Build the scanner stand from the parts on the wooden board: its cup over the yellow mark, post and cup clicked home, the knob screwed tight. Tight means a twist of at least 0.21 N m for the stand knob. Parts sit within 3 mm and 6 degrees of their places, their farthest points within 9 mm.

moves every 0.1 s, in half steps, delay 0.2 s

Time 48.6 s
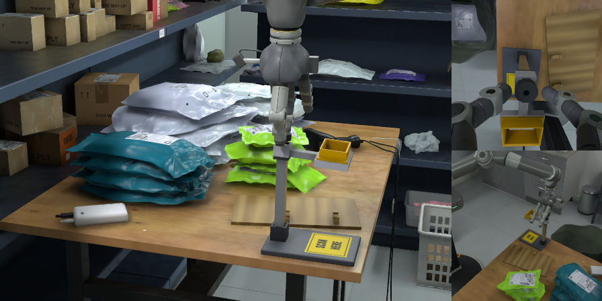C517 R531599593500600507505493600041t500467676i530624658m500531678r470623658e628518593

R500498500500392502500e513466511
R500500500500394502500i500502498
R502500500500394500500
R500498502500396500500
R500498502500398500500i500503497
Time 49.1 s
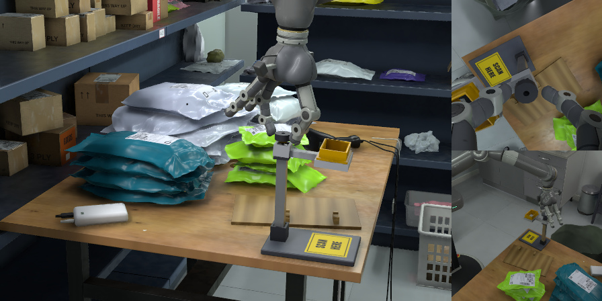C517 R531599593494600504417493555041t500467676i530622659m500531678r470624657e631509598

R502500502500398500500
R500500502500400500500
R500498502500400500500
R500500500500400500500
R500500500500402500500e490504525
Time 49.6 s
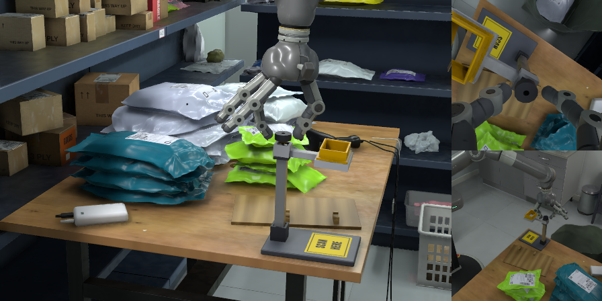C517 R531599593493600497408493461041t500467676i530622659m500531678r470624657e630505608

R500500502500406500500
R500500500500406500500
R498500502500406500500
R500500500500406500500
R500500500500404500500
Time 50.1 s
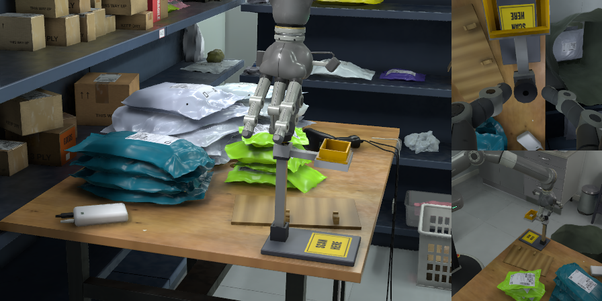C517 R531598593498600493477493403041t500467676i530622659m500531678r470624657e627507615

R500498500500404500500
R500500502500406500500
R500502500500406500500e483524515
R500500498502410500500e482526524
R500500500502422500500
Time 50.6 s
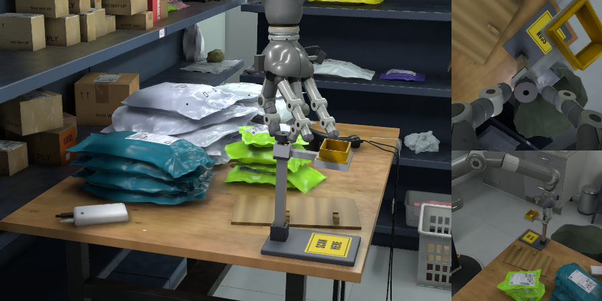C517 R531599593504600494564493423041t500467676i530622659m500531678r470624657e623512620

R500498502500440500500
R502500500500468500500
R500500498500492500500
hold
R500500500
